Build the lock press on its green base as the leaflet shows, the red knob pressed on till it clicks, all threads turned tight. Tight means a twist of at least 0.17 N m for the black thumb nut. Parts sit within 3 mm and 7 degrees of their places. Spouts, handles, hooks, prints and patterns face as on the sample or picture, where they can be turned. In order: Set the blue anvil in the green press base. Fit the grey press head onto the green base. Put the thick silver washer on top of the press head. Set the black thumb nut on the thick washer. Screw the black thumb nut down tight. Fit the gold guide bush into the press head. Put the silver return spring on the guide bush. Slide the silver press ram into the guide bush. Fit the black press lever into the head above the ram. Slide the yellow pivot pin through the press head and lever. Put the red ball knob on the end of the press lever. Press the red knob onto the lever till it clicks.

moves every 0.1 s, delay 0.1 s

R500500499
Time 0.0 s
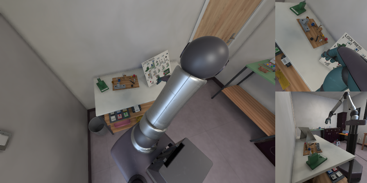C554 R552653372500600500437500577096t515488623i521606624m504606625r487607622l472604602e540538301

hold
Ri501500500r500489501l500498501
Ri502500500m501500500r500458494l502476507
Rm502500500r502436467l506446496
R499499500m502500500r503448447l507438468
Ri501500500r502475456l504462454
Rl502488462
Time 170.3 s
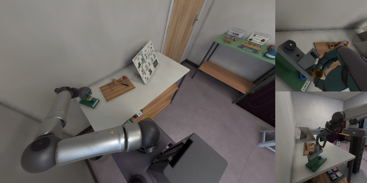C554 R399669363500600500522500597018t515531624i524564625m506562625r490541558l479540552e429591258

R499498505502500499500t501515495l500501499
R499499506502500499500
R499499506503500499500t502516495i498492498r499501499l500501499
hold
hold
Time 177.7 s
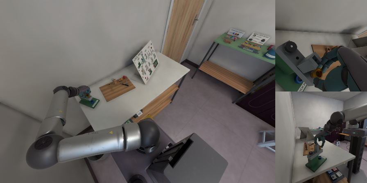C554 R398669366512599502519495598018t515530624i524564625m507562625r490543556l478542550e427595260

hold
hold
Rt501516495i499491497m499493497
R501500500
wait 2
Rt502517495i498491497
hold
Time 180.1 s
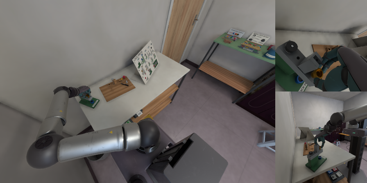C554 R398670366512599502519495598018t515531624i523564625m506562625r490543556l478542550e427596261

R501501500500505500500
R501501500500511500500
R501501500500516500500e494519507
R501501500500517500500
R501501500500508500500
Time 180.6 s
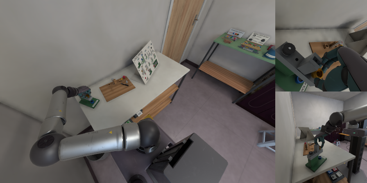C554 R398670366512599501534495594017t514531624i524564625m506562625r490543556l478542550e426600262

R502501500500496500500t504517495
R502501499500486501500
R502501499500483501500
R501502499500487500500
hold
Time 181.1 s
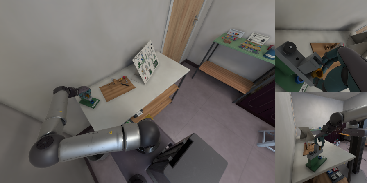C554 R398670367511599502521495598017t517530624i523564625m506561625r490543556l478542550e426597261

R501501500500497500500t499517495m500494498
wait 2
Rt499513496i499492498m500496498
Rt500505499i500497499m500499499
Rt501499500i500501500m500501500
Rt501497500i500503500m500503500
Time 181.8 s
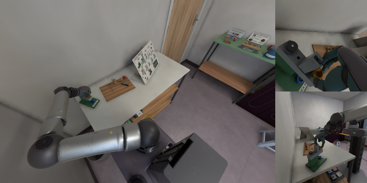C554 R398670367511599503518495598019t515529624i524565625m505561624r490543556l478542550e427596260

R501501499t501496500i500505500m500505500
hold
Ri500501500
Rt499499500m500503501r500498504l500499503
Rt499499500i500499500m501503501r500499503
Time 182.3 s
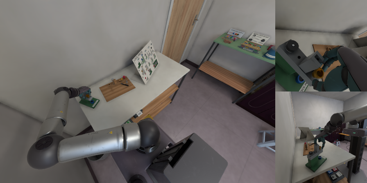C554 R398671366511599503518495598028t516525624i524569625m505567625r490543557l478541551e427597260

Ri500501500r500498507l501498506
Rr500500504l501499503
Rr500500504
Rr500500502l500500502
Rr500500502l500500503
R501498500r500500502l500500502
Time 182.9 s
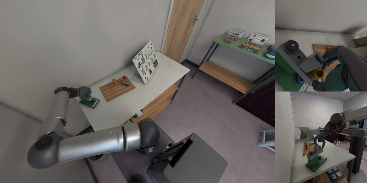C554 R398671366511599503518495598030t516525624i524570625m506569625r490541564l478540557e427596260

R501493500l500500502
R502487502500500501500r500499501l501500501
R504485509499500505500r500499501
R507488516498500508500
R507496519498500509500
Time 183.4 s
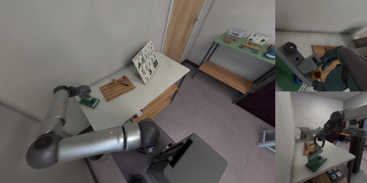C554 R398667368508600502518496598030t516524624i524570625m506569625r490540566l479539559e428592262

R506503515498500508500
R504508509
R503509504
R501510501
R501510500
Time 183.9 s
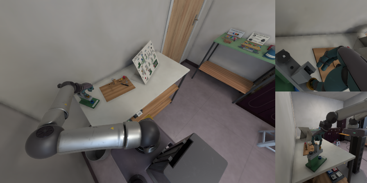C554 R399669373500600500518500598030t515524624i524570625m506569625r490540566l479539559e428589266

R501512500
R501513500
R501515499
R501518499t505500501e497513497
R501518499e496515498
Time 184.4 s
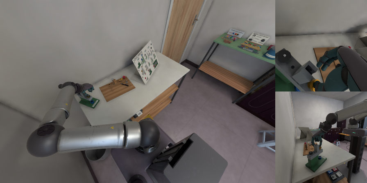C554 R399671373500600499518501598030t512525623i524570625m506569625r490540566l479539559e427590268

R502520499t505500502
R502520499t506500502
hold
Rt507499502
hold
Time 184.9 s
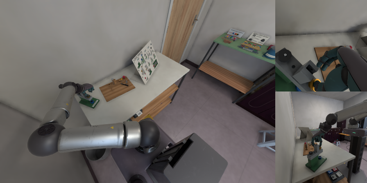C554 R398671374499600499518501598030t513525624i524570625m506569625r490540566l479539559e426591269

Rt507499502
hold
R501517499t508499501
R501515499
R500512500t508499501
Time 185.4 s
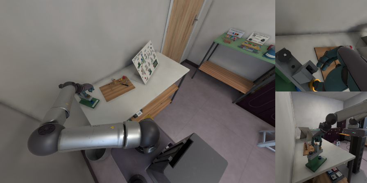C554 R398671374499600498518502598030t513525624i524570625m506569625r490540566l479539559e426591269

R499511500t509499501
R498510500
R498510500
R497510500
Rt510500501
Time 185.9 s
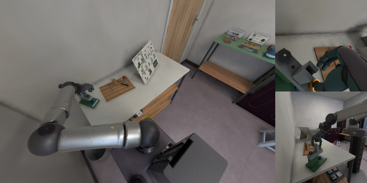C554 R398671374500600499518501598031t513524624i524570625m506569625r490540566l479539559e426591268

R497510500
Rt511500501
Rt512500501
Rt513501501
hold
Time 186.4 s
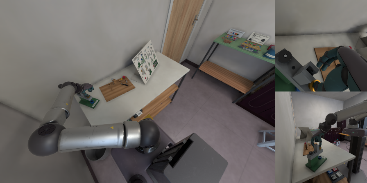C554 R398671374500600499518501598031t512523625i524570625m506569625r490540566l479539559e426591268

Rt512501500
R499508500
R498506500
R497505500t509500500
R496505500
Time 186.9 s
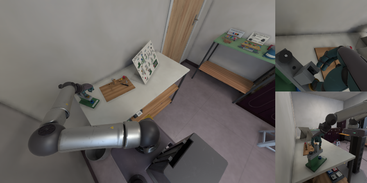C554 R398671374500600499518501598031t517524625i524570625m506569625r490540566l479539559e426591268

R495504501t508501500
hold
hold
R497504500
hold
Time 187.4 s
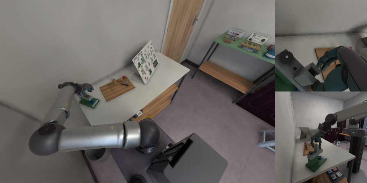C554 R397671374500600499518501598032t514523624i524570625m506569625r490540566l479539559e426592268

Rt511502500
hold
Rt511503500
R499505499
R500505498
R501506498t511503500
R502507498t511503500
R502509498
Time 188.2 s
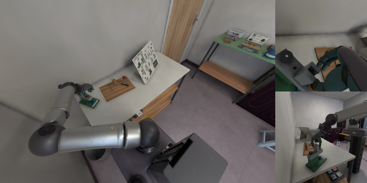C554 R398671374500600499518501598031t516524624i524570625m506569625r490540566l479539559e426592268

R502511498
R501513499t508502500
R500514499t507501500
R500516500t506501500
R500518500t505501500
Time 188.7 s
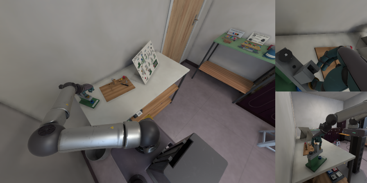C554 R398672374499600499518501598029t518525624i524570625m506569625r490540566l479539559e426591269

Rt504500501
hold
Rt503500501
Rt503500501
Rt502500501
Rt502500502
R502514499
R503512498t501499502
R504510498
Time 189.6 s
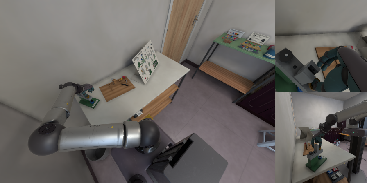C554 R398672374498600499518502598029t517525624i524570625m506569625r490540566l479539559e426591269

R504509498t500498501
R505509498t499497501
R505510498t498497501
Rt496496501
hold
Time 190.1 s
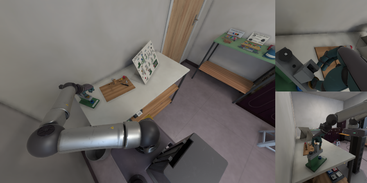C554 R399672373499600499518501598028t520526625i524570625m506569625r490540566l479539559e427591267

Rt494495501
Rt493494501
Rt492494500
Rt491494500
R505508498t491493500
R506506498t490493501
R507505497t490493501
Rt489493501
R507505497t488492501
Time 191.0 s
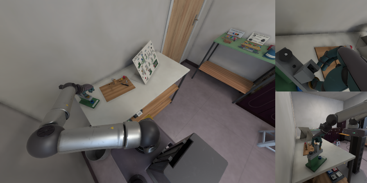C554 R399672372499600500519500598028t519526624i524570625m506569625r490540566l479539559e428590266

R507505498t487492501
Rt486491500
R507505498
Rt485490500
R506504498
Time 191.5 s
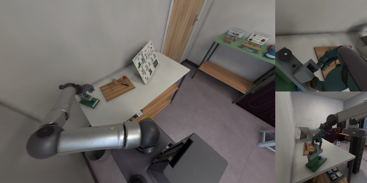C554 R400672372499600500519500598028t519527624i524570625m506569625r490540566l479539559e428591266

R503502499t484489500
R499499501
R499495501t484489500
R501491500t486490500
R503489499
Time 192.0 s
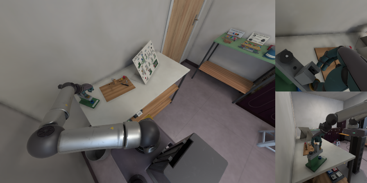C554 R398670373500600500519500598032t513522625i524570625m506569625r490540566l479539559e428591266

R504489498
R503493498t495495499
R502495499t502501500
Rt509506500
Rt509507500
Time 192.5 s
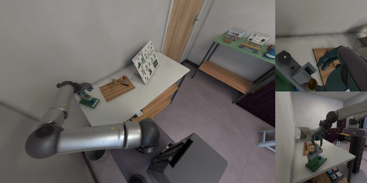C554 R399667372500600500519500598037t507518624i524570625m506569625r490540566l479539559e428589266

Rt506505500
Rt503506500i500496500m500495500
R501500498500501500500t502505500
R501500495500502500500t501505500m500495500e499507494
R501500492500503500500t500505500i500496500m500495500
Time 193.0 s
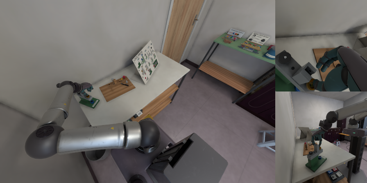C554 R398667372500600500520500598023t515527624i524566625m506565625r490540566l479539559e428590266

R500500490500504501500t500505500i500496500m500495500
R500500490500504501500t500504500i500496500m500495500
R501500491500504500500t500505500i500496500m500495500
R501500491500504500500t500505500i500496500
R500500491500504500500t500505500i500496500
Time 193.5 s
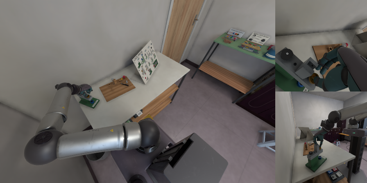C554 R398667368500600500525500597009t515534625i524560625m506557626r490540566l479539559e428592262

R500500493t500502499i500499500m500498499
Rt501510497i499496499m500495498r500500499l500500499
Rt500503499i500499500m500499499r500499500l500499500
R502499500t501508498i499496499m500497499r500500498l500500499
Rt501511496i499495498m500495498r500500497l500500497
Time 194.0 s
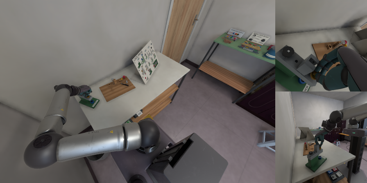C554 R398668366500600500527500596000t516542623i523556625m506554624r490540565l479539559e428592260

Rt499495501i501500500m500502501r500500501l500500501
Rt499493502i501501501r500500502
Rt499491502i501504501m500506501r500500502l500500502
Rt500494501
hold
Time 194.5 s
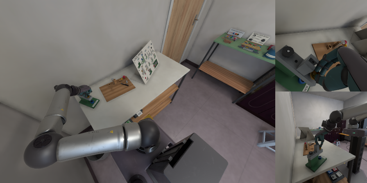C554 R398668366500600500527500596007t515536624i524558625m506558625r490540566l478539559e428592260

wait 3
Rt500502500i500499500m500499500
Rt501510497i499496498m500496498r500500498l501500499
Rt500504499i499498500m500498500r500501500l501500500
Rt501511496i499495498m499495498r500501498l501500498
Rt502515494i499492498m499493497r500500497l500500497
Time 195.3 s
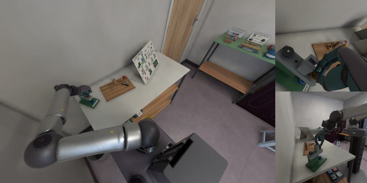C554 R398668366500600500527500596000t516541623i523556624m506556624r490540565l479539559e428592260

Rt500497501i500501500m500501500r500500501l500500501
Rt500497502i500501501m500501501r500500499l500500499
Rt499491503i500503501m501504502r500500502l500500502
Rr500500502
Rr500500502l500500502
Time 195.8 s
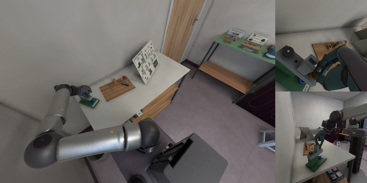C554 R398668366500600500527500596003t515538624i523557625m506556625r490540565l479539559e428592260

R501500500
R501503500
R501505499
R501507499
R501507499
R501510499m500501501
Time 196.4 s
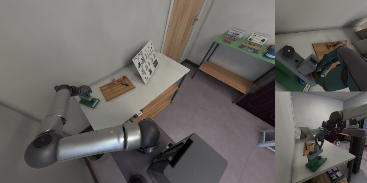C554 R398669367500600501527499596005t515537624i523557625m507556624r490540566l478539560e427593261

R501512499i501500501
R501515498i501502501m500503502
R501517498t501505499i500501500m500501501l500500499
R501519497t501509497i500499499m500498499r500500497l501500497
R501520498t502511497i499497499m500497499
